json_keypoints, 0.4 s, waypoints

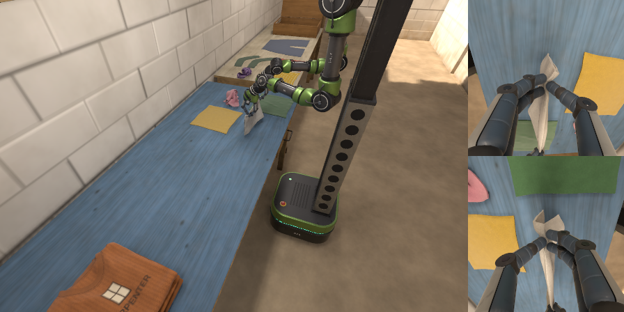R 448 -121 964, 9 0 -100, -100 1 -9, 0, tips 0 -8 145, 12 8 147, -12 7 147. L 450 99 962, 8 0 -100, 100 -1 8, 0, tips 0 9 145, 12 -7 147, -12 -8 146. Base. Camera 63 1277 1725, 29 -69 -67, -93 -37 -2
{"right": {"points": [437.3, -121.4, 1083.2, 458.0, -121.1, 964.6, 438.1, -121.0, 962.8], "thumb": [0.0, -7.7, 144.8], "index": [11.5, 8.3, 146.7], "middle": [-11.5, 7.4, 146.8]}, "left": {"points": [439.6, 98.7, 1081.9, 459.7, 98.5, 963.2, 439.8, 98.6, 961.5], "thumb": [0.0, 8.7, 145.0], "index": [11.5, -7.3, 146.5], "middle": [-11.5, -8.0, 146.0]}, "base": [0.0, 0.0, 0.000]}

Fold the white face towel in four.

{"right": {"points": [437.0, -121.8, 1083.0, 457.8, -121.6, 964.4, 437.9, -121.5, 962.6], "thumb": [0.0, 2.7, 140.1], "index": [11.5, 0.4, 143.2], "middle": [-11.5, -1.5, 143.2]}, "left": {"points": [439.6, 98.7, 1081.8, 459.8, 98.5, 963.1, 439.8, 98.7, 961.4], "thumb": [0.0, -2.3, 140.0], "index": [11.5, 1.5, 143.0], "middle": [-11.5, -0.5, 142.9]}, "base": [-0.1, -0.1, 0.000]}
